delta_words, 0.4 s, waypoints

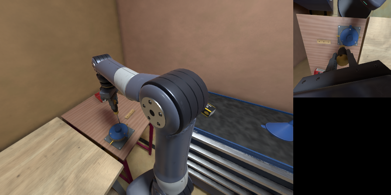R -172 381 401, 0 100 1, -16 1 -99, 31. Base. Camera 612, 0 64 77, 100 0 0

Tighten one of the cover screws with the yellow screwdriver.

R left 1 up 5 away 1 ccw 30 tipright 1 close 9
